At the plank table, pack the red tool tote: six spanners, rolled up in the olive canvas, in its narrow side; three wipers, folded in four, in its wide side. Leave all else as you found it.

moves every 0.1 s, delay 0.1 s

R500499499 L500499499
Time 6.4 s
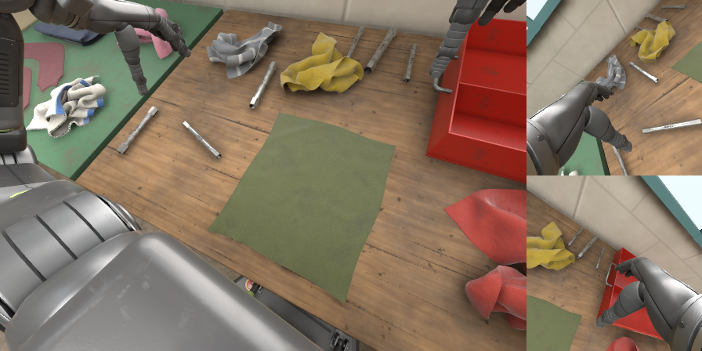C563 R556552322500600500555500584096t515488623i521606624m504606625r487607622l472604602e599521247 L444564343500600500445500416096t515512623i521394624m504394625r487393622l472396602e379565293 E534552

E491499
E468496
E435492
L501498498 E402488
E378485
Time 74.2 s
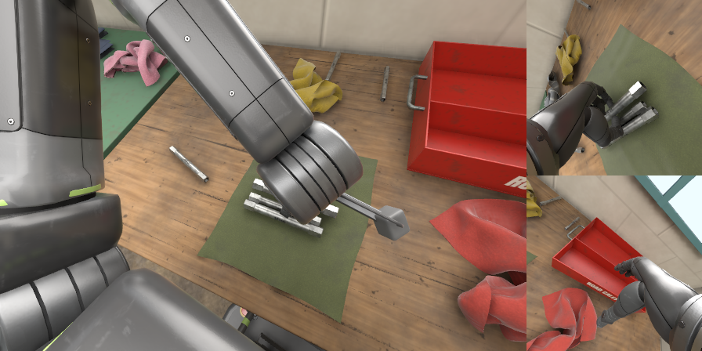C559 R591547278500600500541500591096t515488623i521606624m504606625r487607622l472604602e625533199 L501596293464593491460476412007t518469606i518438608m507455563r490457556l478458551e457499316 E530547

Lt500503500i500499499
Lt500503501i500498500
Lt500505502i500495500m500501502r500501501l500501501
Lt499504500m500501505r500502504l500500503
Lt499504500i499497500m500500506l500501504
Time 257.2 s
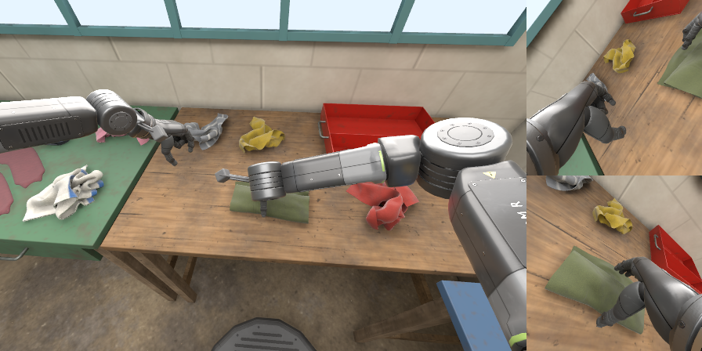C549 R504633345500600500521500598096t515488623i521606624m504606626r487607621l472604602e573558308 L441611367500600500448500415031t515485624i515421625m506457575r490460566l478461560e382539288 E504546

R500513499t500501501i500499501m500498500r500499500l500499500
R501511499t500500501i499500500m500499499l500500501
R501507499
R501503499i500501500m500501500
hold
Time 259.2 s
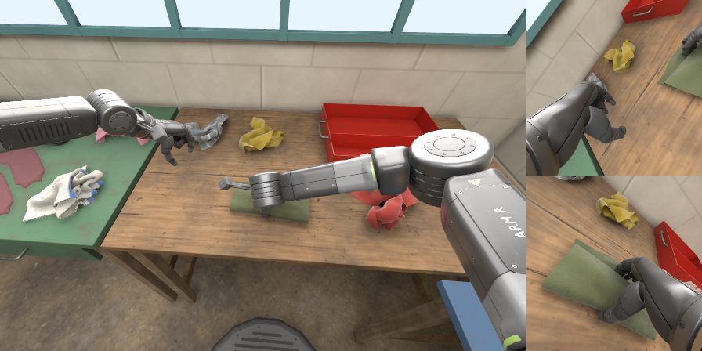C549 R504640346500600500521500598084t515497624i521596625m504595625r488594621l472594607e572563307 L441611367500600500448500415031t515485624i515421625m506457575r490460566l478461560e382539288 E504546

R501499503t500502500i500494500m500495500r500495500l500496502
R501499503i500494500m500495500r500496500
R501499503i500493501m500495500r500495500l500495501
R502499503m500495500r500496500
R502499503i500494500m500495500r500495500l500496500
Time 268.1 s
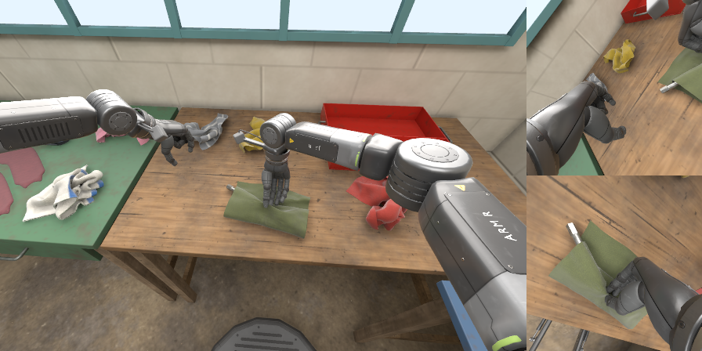C549 R503635342486570430515572568004t515528624i521546624m504546625r487561621l473549609e566567308 L441611367500600500448500415031t515485624i515421625m506457575r490460566l478461560e382539288 E504546

R501499499
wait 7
R501497498501500500500t500505499i500498499m500498499r500499500
R501495498t501513497i499494497m500496498
R500492497503500499500t502520494i499491496m501495497r500498499
R500490496504500499500t502522493i499491496m501496498r500497499
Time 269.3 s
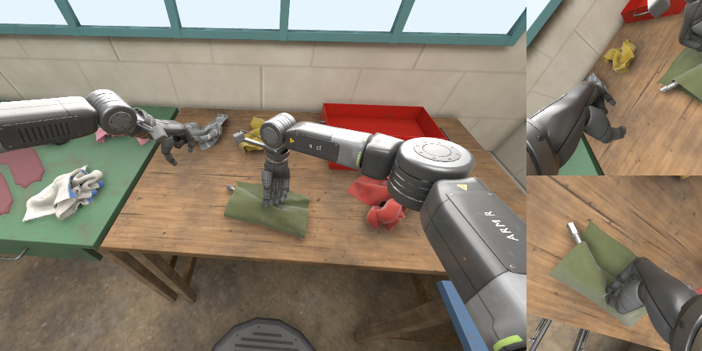C549 R503634341486570430515571568000t515530624i520544623m504545624r487561621l473549609e567566308 L441611367500600500448500415031t515485624i515421625m506457575r490460566l478461560e382539288 E504546

R500488495505500499500
R500487495505500500500
R500487494504500500500t502521493
R500487493504500499500
R499487491505500499500
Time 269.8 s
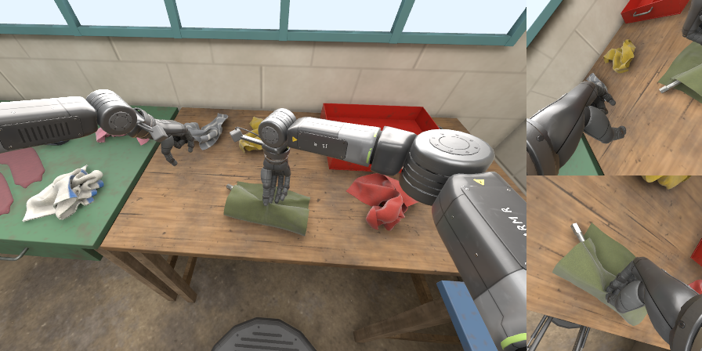C549 R503629340487576436516565574000t516533624i521546624m505544624r487558620l473549609e571562308 L441611367500600500448500415031t515485624i515421625m506457575r490460566l478461560e382539288 E504546

R499488489505500499500
R499489487505500499500
R498489486505500499500
R498489486506500499500
R498490486506500499500
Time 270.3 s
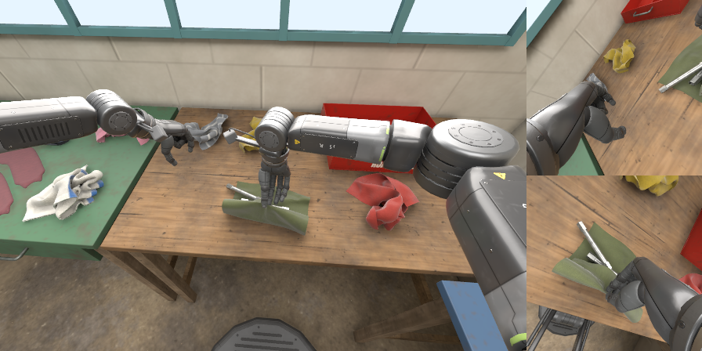C549 R502623334489581443518558580000t516533624i521546624m505544624r487558620l473549609e574558307 L441611367500600500448500415031t515485624i515421625m506457575r490460566l478461560e382539288 E504546

R498493485505500499500
R498495483505500499500
R498496482505500499500
R498497482505500499500
R497498482505500499500
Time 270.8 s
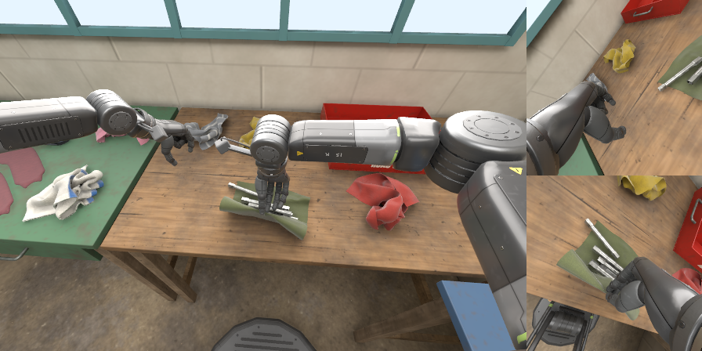C549 R500621327490587452519549585000t516534624i521546624m505544624r487558620l473549609e577554307 L441611367500600500448500415031t515485624i515421625m506457575r490460566l478461560e382539288 E504546

R497498483504500499500
R498498486503500499500
R499498491502500500500
R500499495
hold
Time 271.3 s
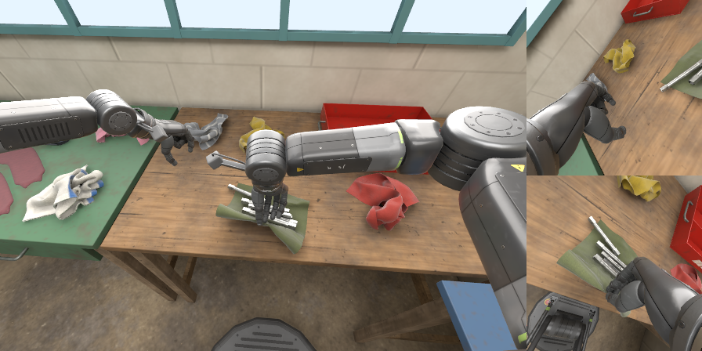C549 R499620320492590458520543588000t516534624i521546624m505544625r487558620l473549609e576553307 L441611367500600500448500415031t515485624i515421625m506457575r490460566l478461560e382539288 E504546

hold
hold
hold
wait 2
R501498498502500500500 L502500499
R501497498505500499500 L504501499499500499500t500498500i500502500
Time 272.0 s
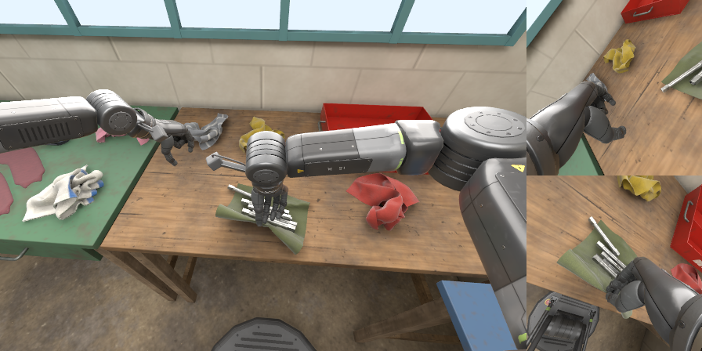C549 R499621320491590458520543588000t516534624i521546624m505544625r487558620l473549609e576553307 L441611367500600500448500415031t515485624i515421625m506457575r490460566l478461560e382539288 E504546

R501497498508500498500 L506504499t500494500i500505500m500500499r500500499l500500499
R500497498511500498500 L508505499498499499500t500498500i500502500r499500500l501500500
R500496498513499498500 L510507498498499498500t500495500i500505500r500500499
R500496498515499497500 L512508499498499498500t501485497i501515497m500500497r500500498l500499498
R500496497516500497500 L512510499497499498500t500497500i500503500m500500501r500500501l500499500
